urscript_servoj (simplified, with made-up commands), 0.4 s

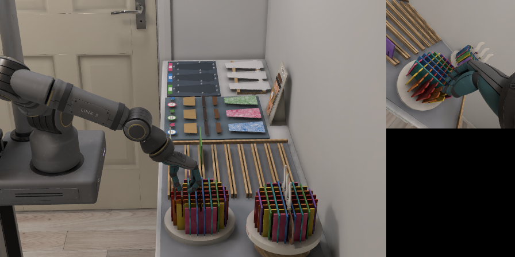R joints 114 46 87 122 -49 29 -3, 414 -204 940, 0 0 -100, 100 0 0, 11, tips 12 27 105, 18 51 105, 3 51 105. Torso joints 530. Base. Camera 402 -1471 1811, 2 87 -49, 100 -3 0
servoj([1.9876, 0.8006, 1.5208, 2.1280, -0.8580, 0.5145, -0.0507])
rq_move(219)
set_thumb([0.012, 0.027, 0.105])
set_index([0.018, 0.051, 0.105])
set_middle([0.003, 0.051, 0.105])
set_torso([0.530])
set_base([0.000, 0.000, 0.0000])

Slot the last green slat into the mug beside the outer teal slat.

servoj([1.9880, 0.8014, 1.5207, 2.1282, -0.8580, 0.5142, -0.0511])
rq_move(218)
set_thumb([0.013, 0.028, 0.105])
set_index([0.018, 0.052, 0.105])
set_base([-0.053, -0.078, -0.0011])
